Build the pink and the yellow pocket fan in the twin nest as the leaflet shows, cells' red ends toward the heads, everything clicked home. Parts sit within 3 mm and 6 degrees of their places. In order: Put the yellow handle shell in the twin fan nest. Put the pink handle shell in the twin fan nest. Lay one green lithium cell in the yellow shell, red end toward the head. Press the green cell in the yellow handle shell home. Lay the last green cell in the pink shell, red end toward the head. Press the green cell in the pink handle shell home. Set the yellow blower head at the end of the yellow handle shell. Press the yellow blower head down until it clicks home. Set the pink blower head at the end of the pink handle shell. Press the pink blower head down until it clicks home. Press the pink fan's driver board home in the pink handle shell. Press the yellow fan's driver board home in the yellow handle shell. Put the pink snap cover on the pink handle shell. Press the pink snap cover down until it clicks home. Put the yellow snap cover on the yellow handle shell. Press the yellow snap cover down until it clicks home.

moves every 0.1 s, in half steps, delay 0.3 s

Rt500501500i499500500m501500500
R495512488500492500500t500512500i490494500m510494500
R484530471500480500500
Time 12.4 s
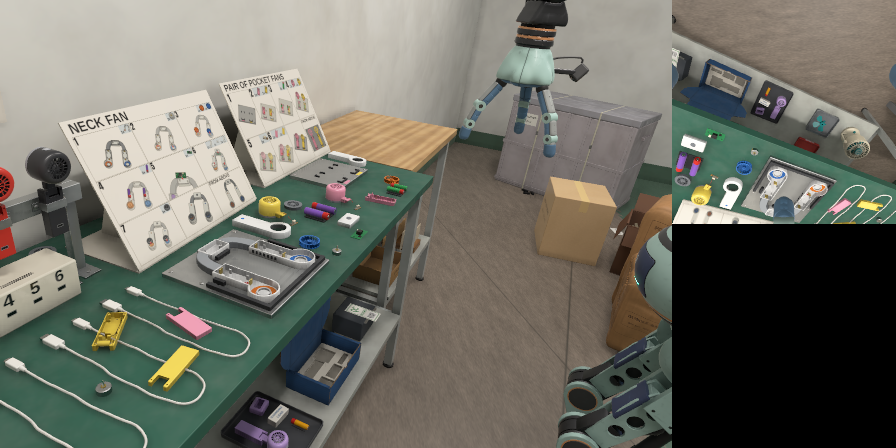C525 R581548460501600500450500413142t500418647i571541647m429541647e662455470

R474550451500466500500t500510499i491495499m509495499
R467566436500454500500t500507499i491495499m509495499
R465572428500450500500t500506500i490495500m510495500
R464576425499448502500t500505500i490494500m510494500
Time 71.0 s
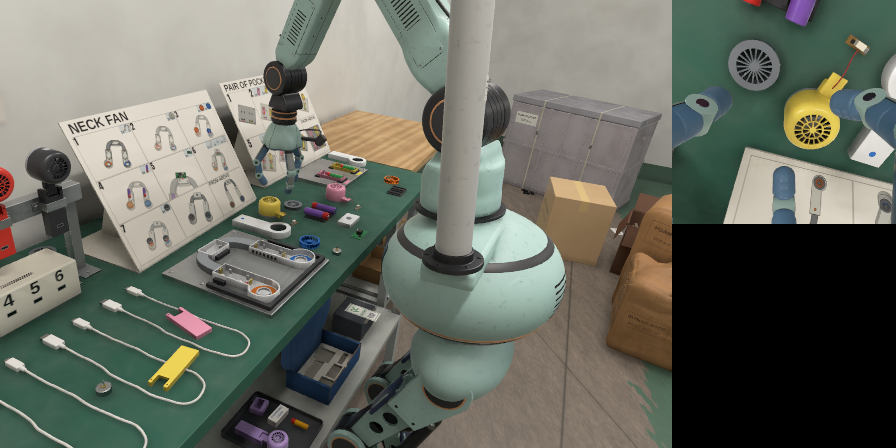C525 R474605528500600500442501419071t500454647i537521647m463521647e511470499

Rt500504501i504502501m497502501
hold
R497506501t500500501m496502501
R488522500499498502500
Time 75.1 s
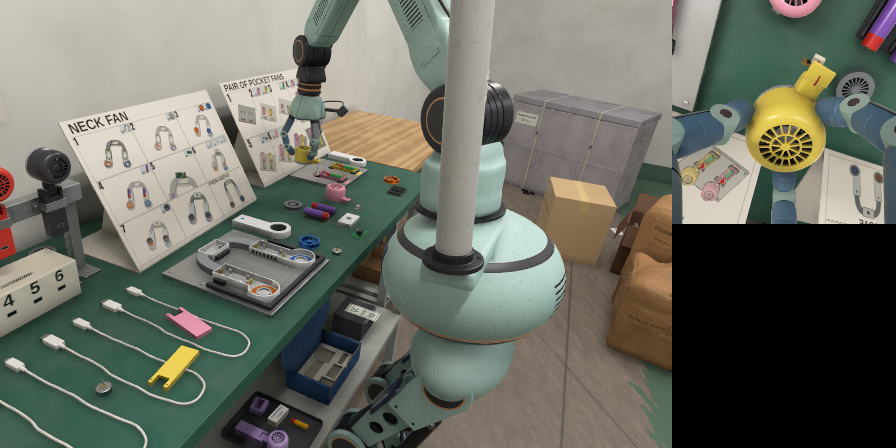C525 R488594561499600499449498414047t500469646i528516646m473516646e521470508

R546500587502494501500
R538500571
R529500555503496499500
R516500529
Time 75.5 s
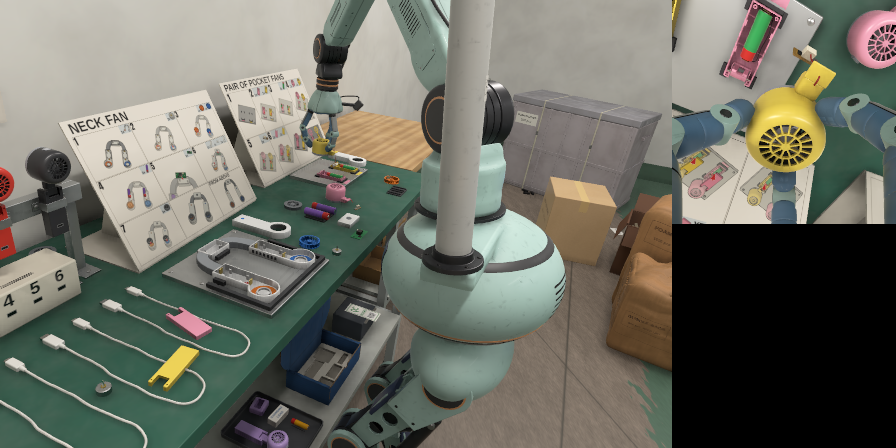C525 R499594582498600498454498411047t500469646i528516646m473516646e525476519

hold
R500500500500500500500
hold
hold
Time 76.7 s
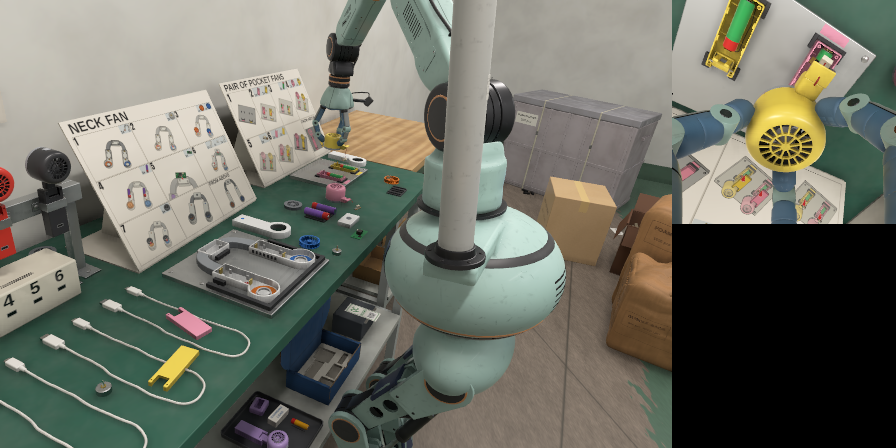C525 R507594597498600499456499410047t500469646i528516646m473516646e530481529

B503477500
B502483500
B501491500
hold
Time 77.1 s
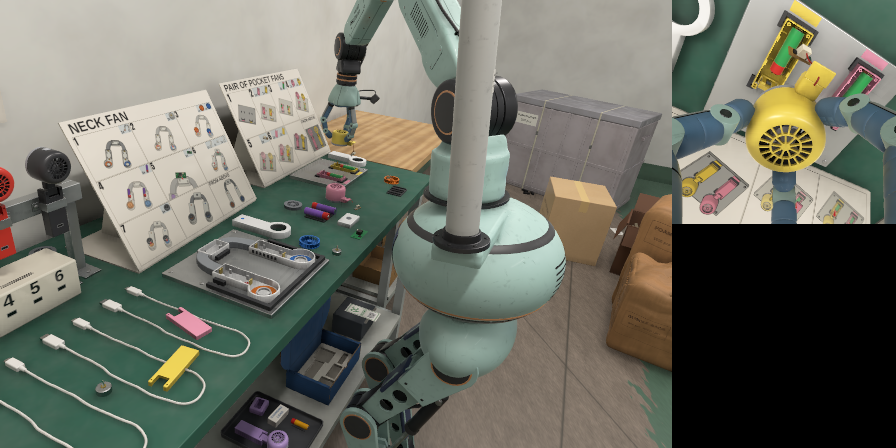C525 R512594609498600499456498410047t500469646i528516646m473516646e535481541

hold
hold
Ri480490492
hold
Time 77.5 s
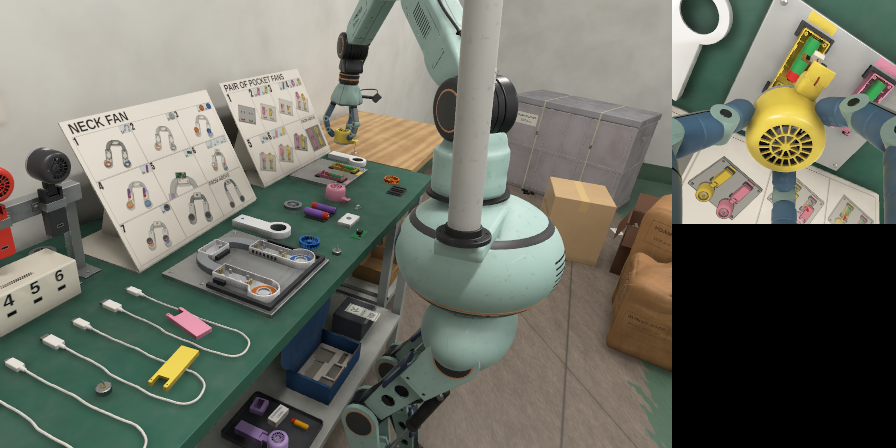C525 R513594612498600499456498410047t500469646i528516646m473516646e537481546

hold
hold
R475500509
R451502519
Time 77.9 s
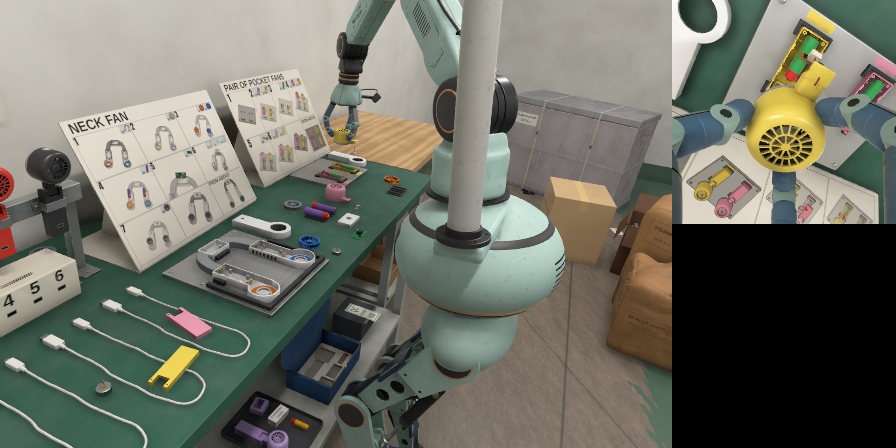C525 R513594612498600499456498410047t500469646i528516646m473516646e537481546

R447520521
R461536517
R477542508502502501500
R494538503
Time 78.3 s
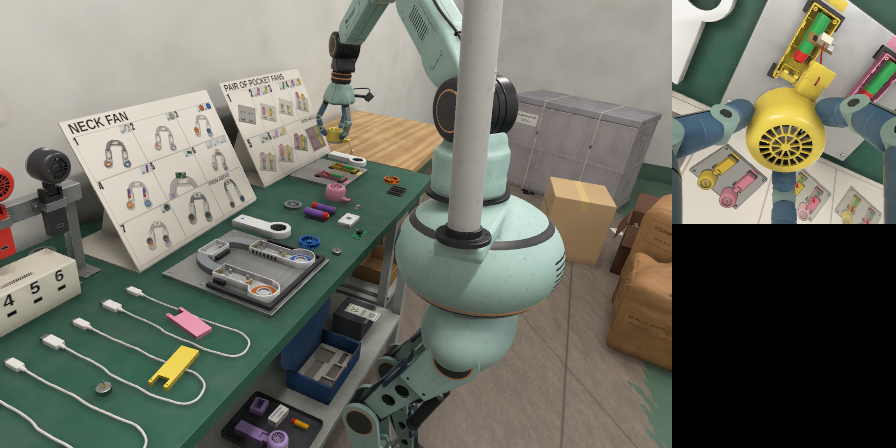C525 R506595614498600499456498410047t500469646i528516646m473516646e535484547

R500522500
hold
hold
hold
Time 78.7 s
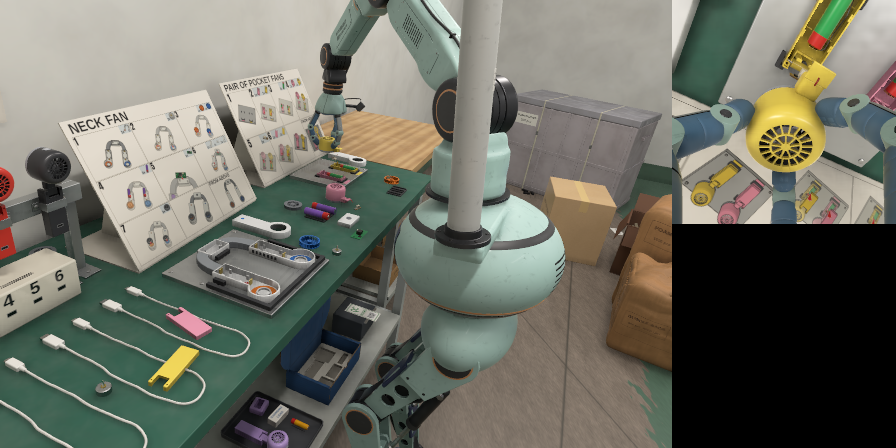C525 R502603616498600499455499410047t500469646i528516646m473516646e531491551

hold
hold
R499512502500498500500
R498526503
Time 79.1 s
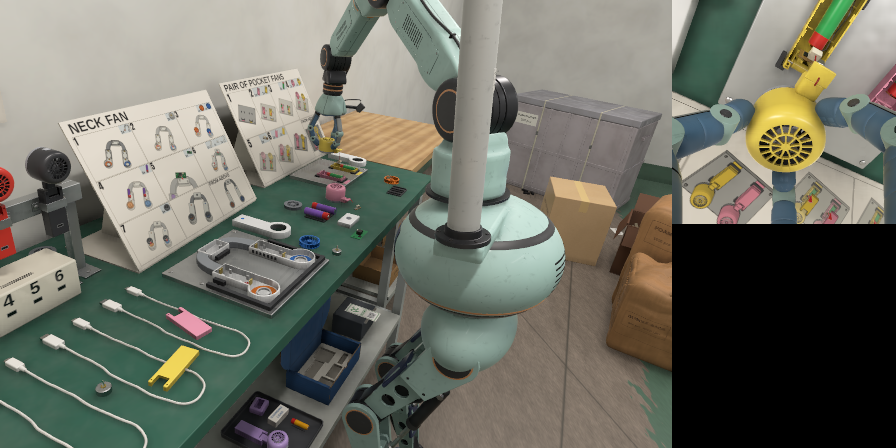C525 R502603616498600500455499410047t500469646i528516646m473516646e531491551

R498532503
R499528502
R500516500
hold
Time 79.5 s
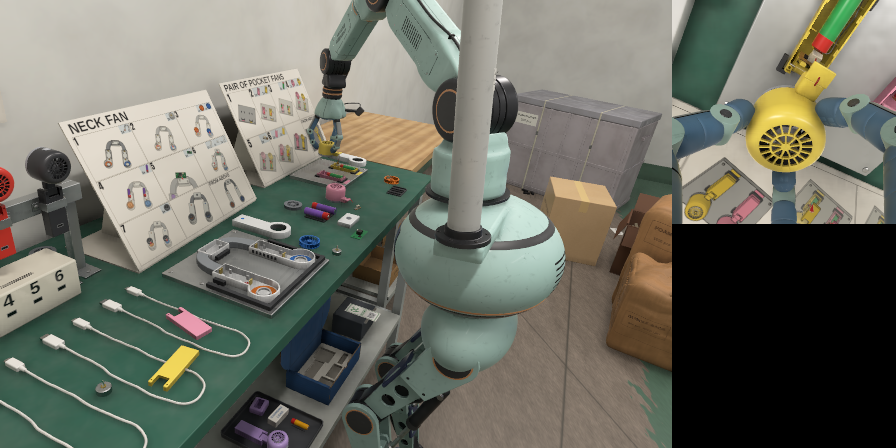C525 R502607616498600499456499410047t500469646i528516646m473516646e531493552

hold
hold
R499500493
R497500485
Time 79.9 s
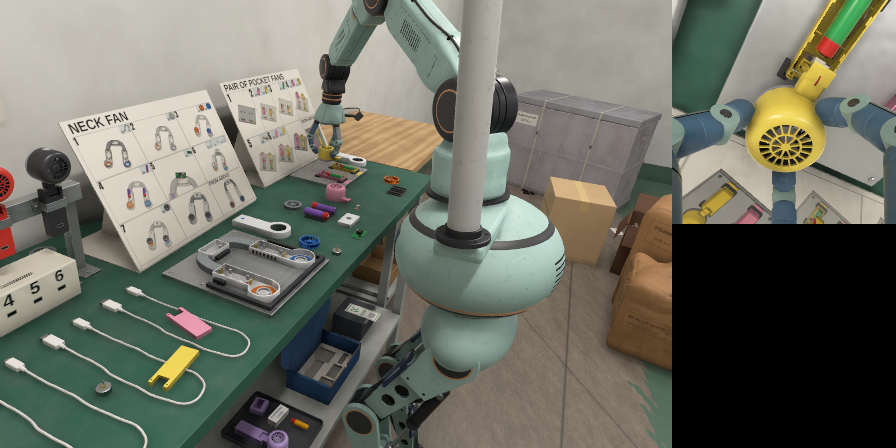C525 R502610616498600500456499410047t500469646i528516646m473516646e530495553

R496498482
R496498482
R498500483
R497498485
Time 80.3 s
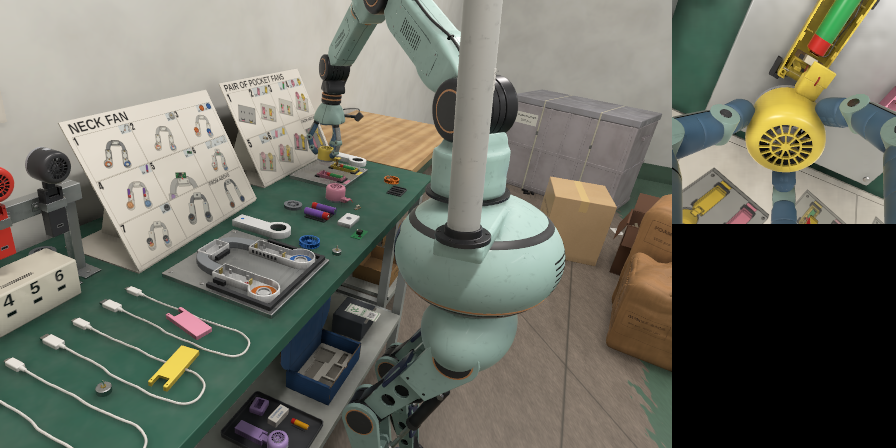C525 R502610614498600500456499410047t500469646i528516646m473516646e530494552

R499498490
R501500498
R504502509
R506502517
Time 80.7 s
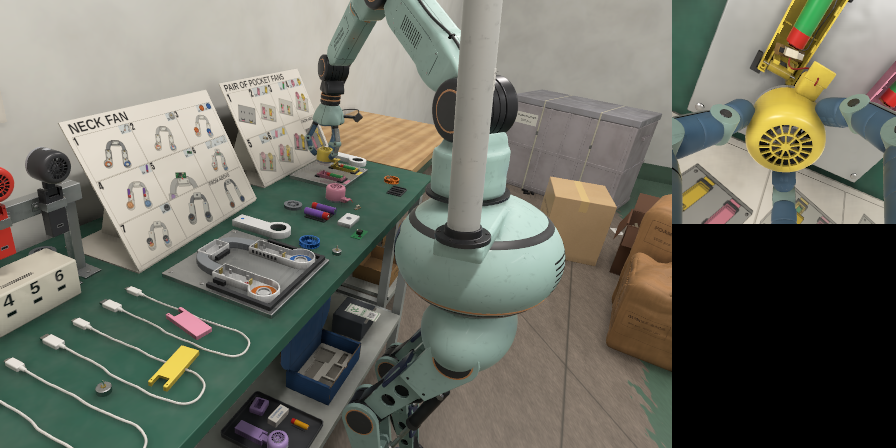C525 R501610611498600500456499410047t500469646i528516646m473516646e529492550

R498502520
R489502517
hold
R496500503
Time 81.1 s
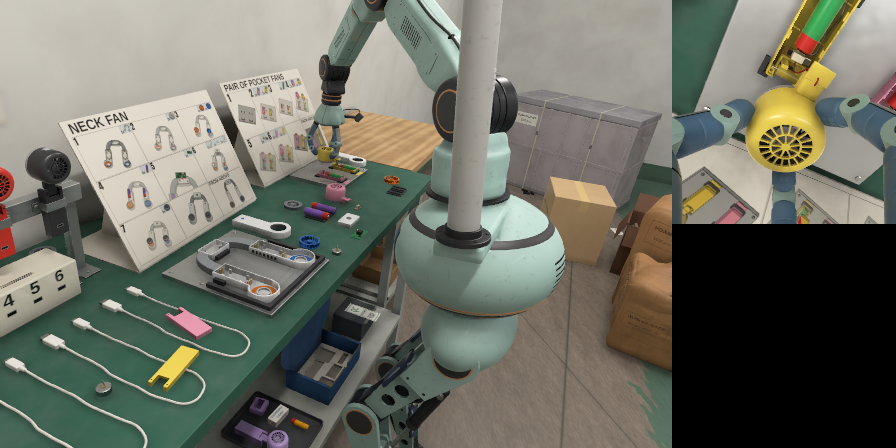C525 R502610613498600500456499410047t500469646i528516646m473516646e530493551

hold
hold
hold
hold
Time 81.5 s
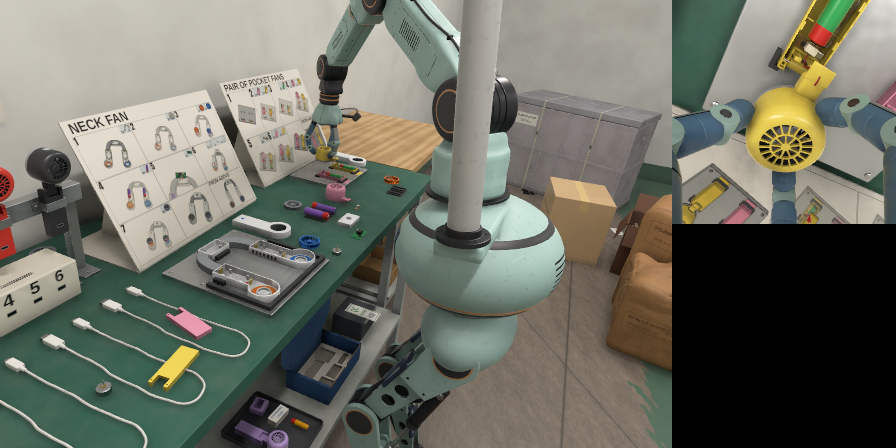C525 R500610615498600500456499410047t500469646i528516646m473516646e529495552

R499500502
R495502504
R493504505
R492506507
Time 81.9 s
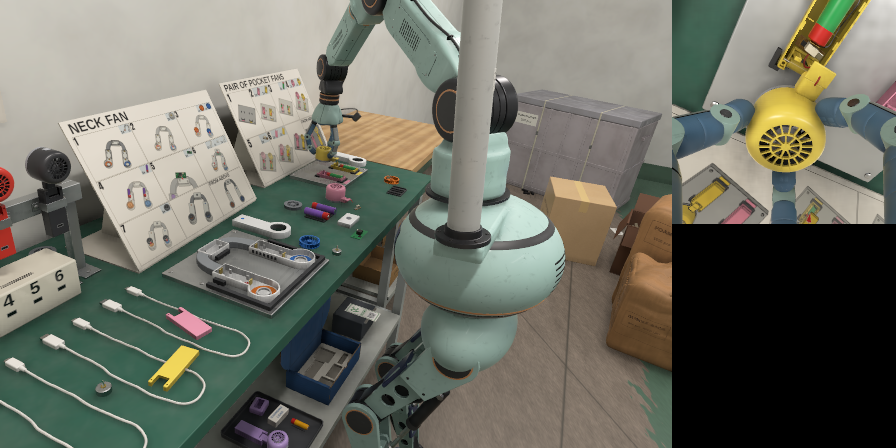C525 R500610615498600500456499410047t500469646i528516646m473516646e529495552

R493506508501500498500
R493506508t500514495i481489492m520491491
R496506507
R502506505
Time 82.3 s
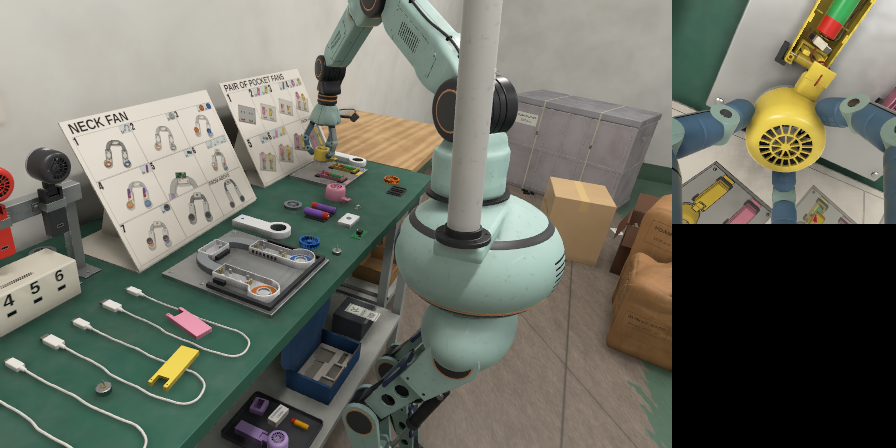C525 R499611616498600500456499410047t500469646i528516646m473516646e528496553

R504508505
R503510502
R502510501
R502510501
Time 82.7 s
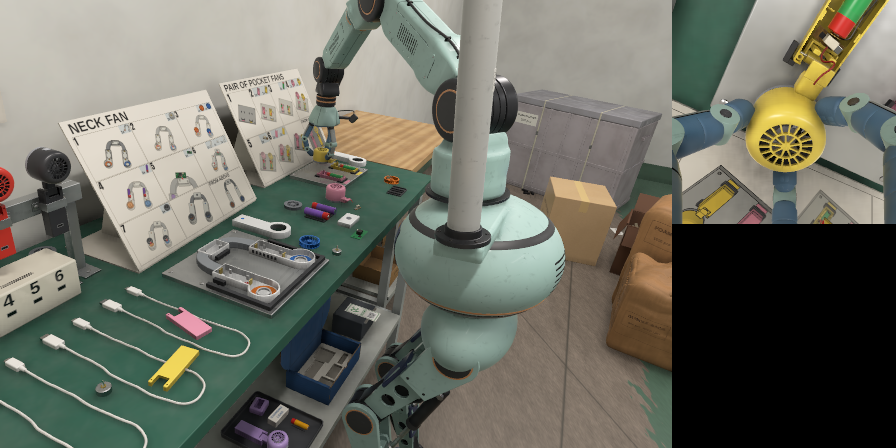C525 R498613618499600500456500410047t500469646i528515646m473516646e528498554

hold
R500502500
hold
Ri480491492m519490492
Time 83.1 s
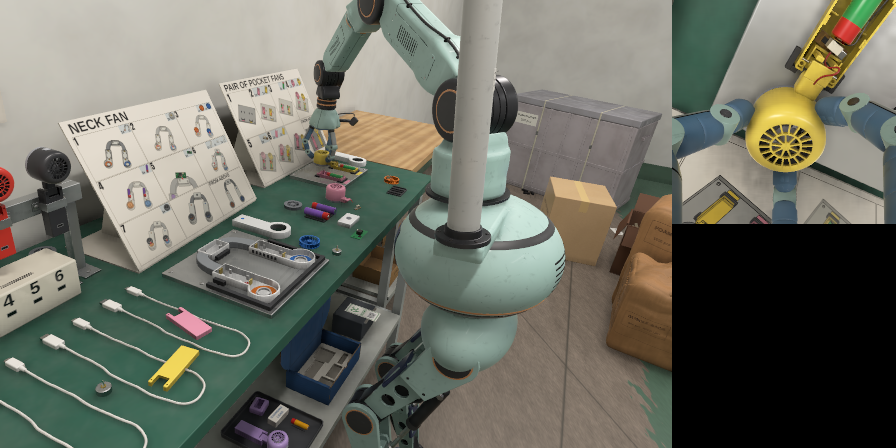C525 R499615618499600500456499410047t500469646i528515646m473516646e528500555

Rt500512496i483492494m516491494
Rt500505499i493497498m507496498
Rt500499500i501500500m500501500
Rt500498500i502501500m498501500
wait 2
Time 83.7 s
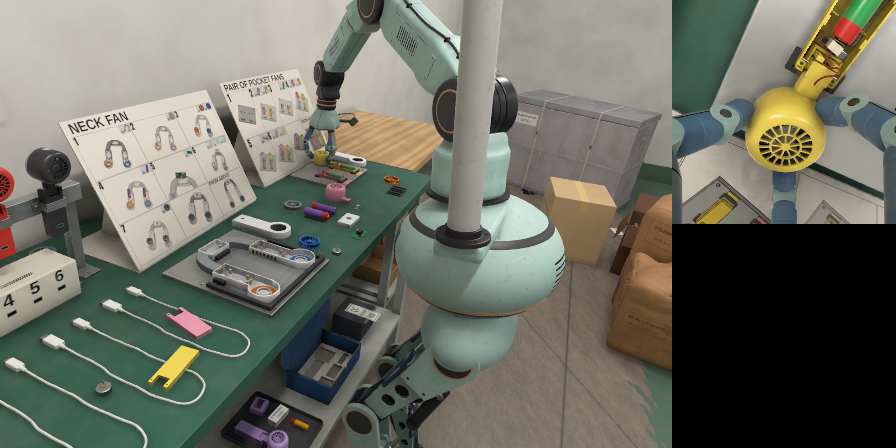C525 R499615618499600500456500410048t500469646i529516646m472516646e528500555

hold
R500482500
R502460497501500498500
R511460476
R520478452
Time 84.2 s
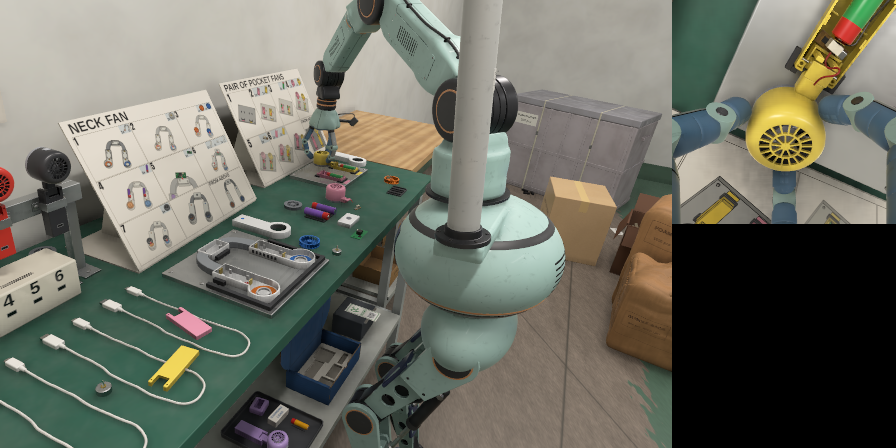C525 R499615618499600500456500410052t500467646i530517646m471517646e528500555

R525498443t500498500
R525510447m499501500
R515520465i501501501
R506528485t500499501m499501501
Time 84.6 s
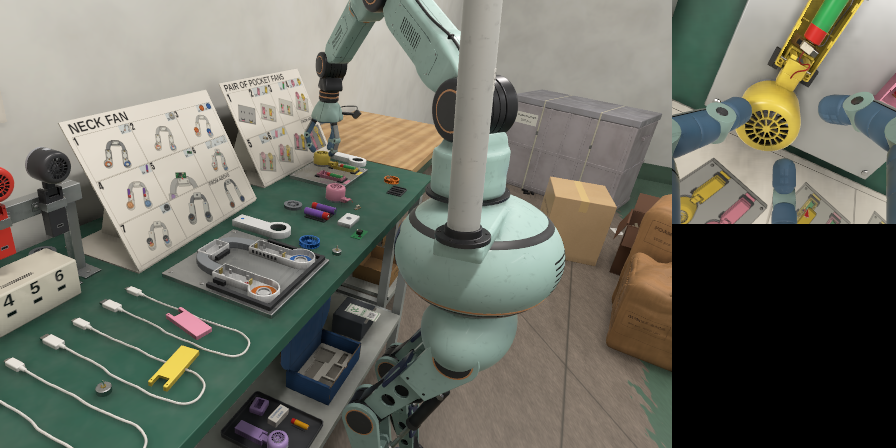C525 R501608613500600501456500410052t500467646i530517646m471517646e529492550

R501524498
hold
hold
hold
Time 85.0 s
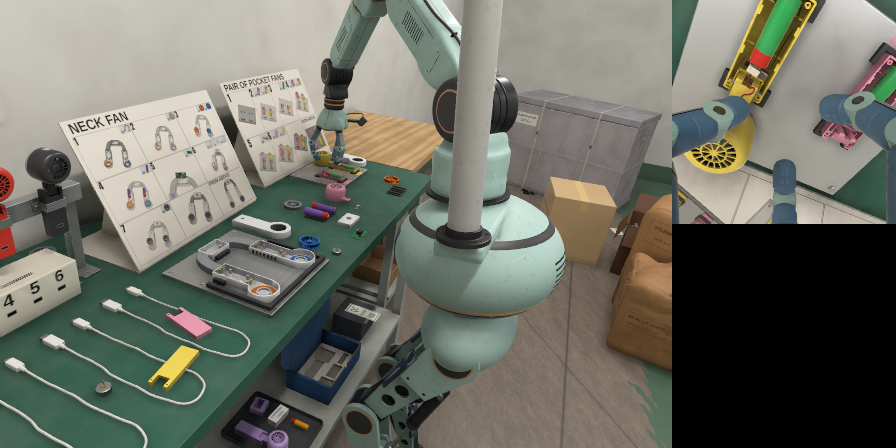C525 R505612605500600501456500410055t500465646i531517646m470518646e530488548

R500506500
R500514500
R500516500
R500516500
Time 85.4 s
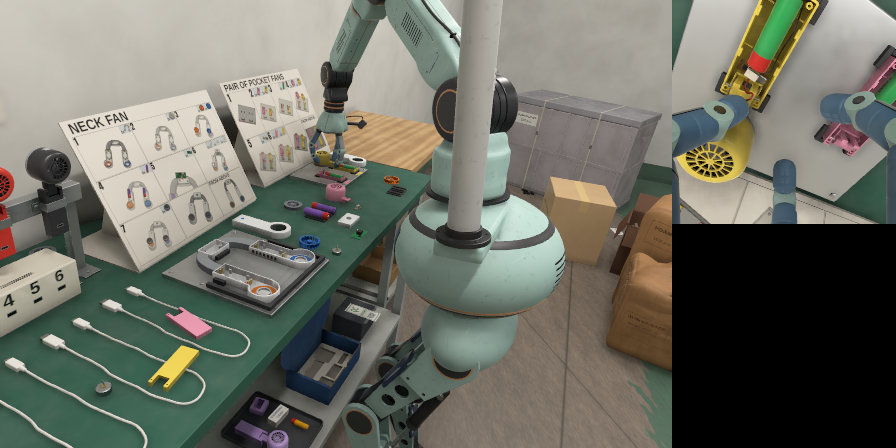C525 R505614605500600500456500410056t500464647i532518647m469518647e529489549

R501520498t500498500
R499526497
hold
R499520497
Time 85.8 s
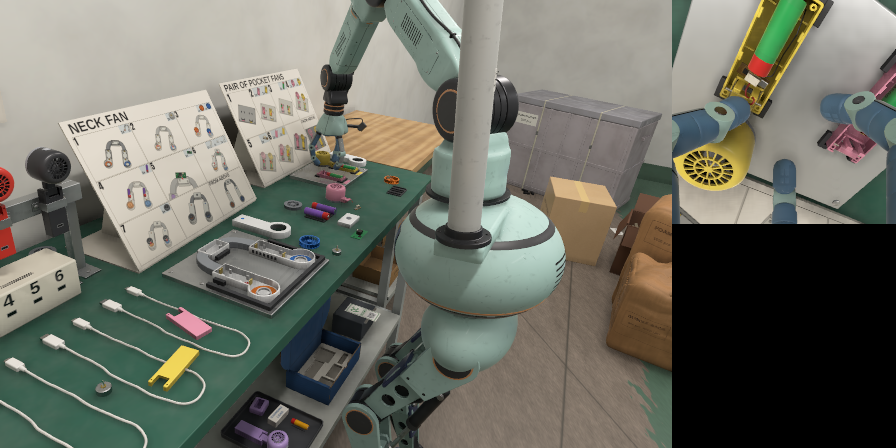C525 R505615605500600502456502410055t500466646i532518647m469518647e529490549

R499508497493500501500t500496503
R499496497
R501488498t500496503
R500484500
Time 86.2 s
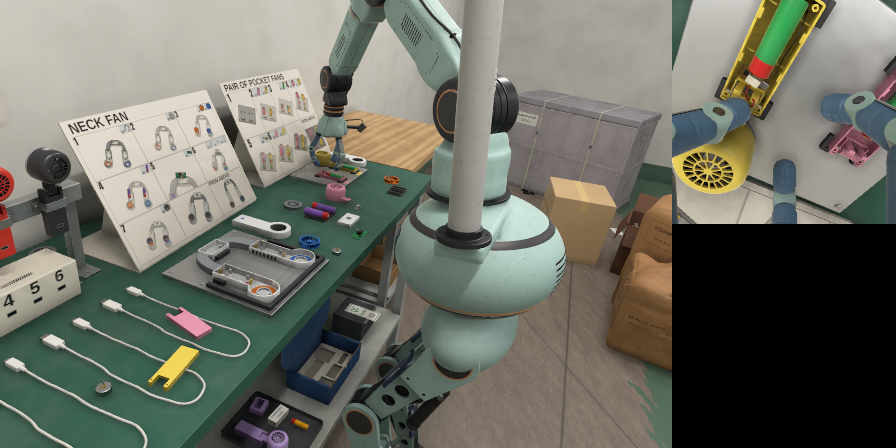C525 R505616605500600503456503410055t500466645i532518647m469518647e529491549

R500488500t500501500
Rt500502499
hold
Rt500501499
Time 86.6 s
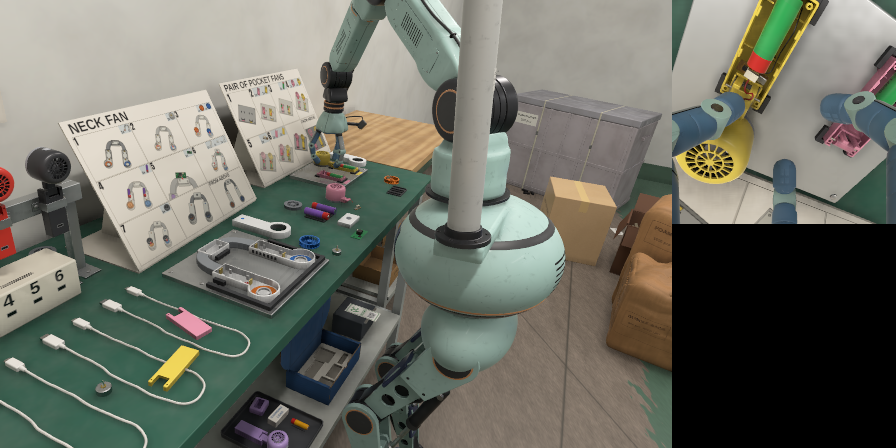C525 R505613605500600500456500410058t500462648i532518647m469518647e529489549

R501496498t500495500i504503500m495502500
R501472489500502500500t500495500
R504450472500504500500
R511462431500510500500
R517484391500518500500
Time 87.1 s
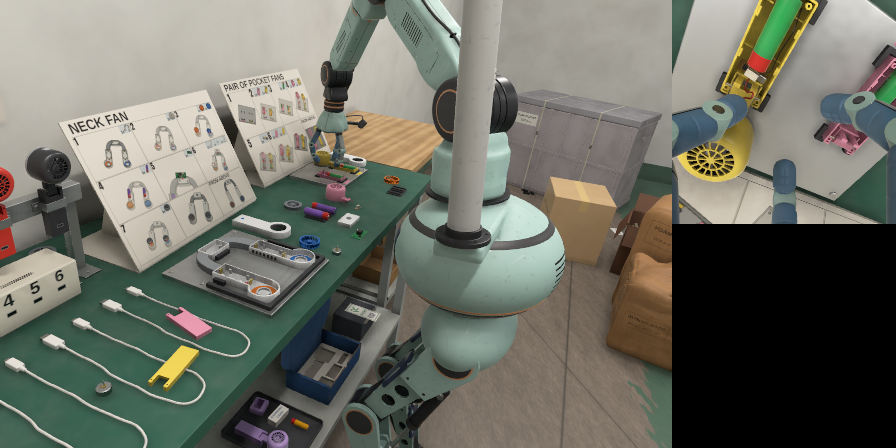C525 R505613605500600500456500410058t500463647i532518647m469519647e529489548

R521498375498520499500
R522498370498520499500
R518498380498518499500
R518500389497518501500
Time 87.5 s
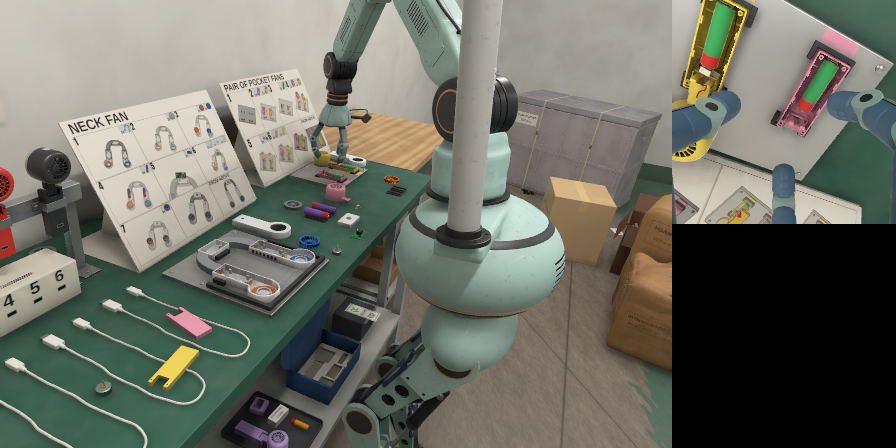C525 R506606594500600501451500413066t500459647i535520647m465520647e531477539

R515500408497514501500
R511500431498510499500
R506500464498506499500
hold
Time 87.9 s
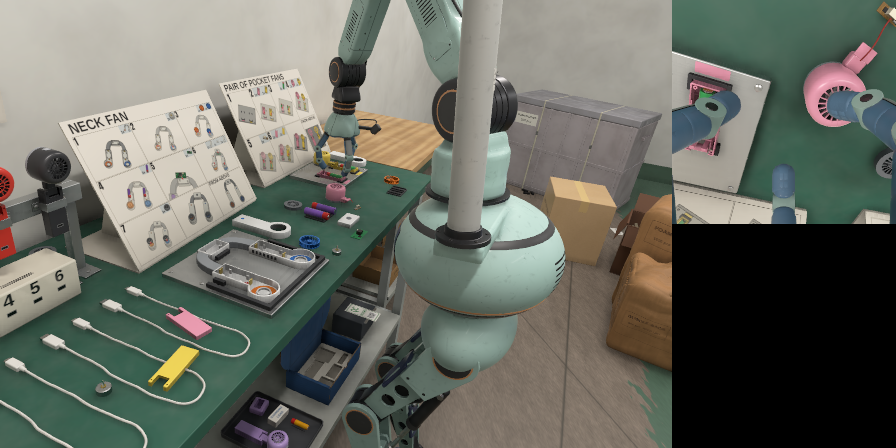C525 R511605567500600501438500421066t500459647i535520647m465520647e532467526

hold
hold
R489520503500498500500
R481540505
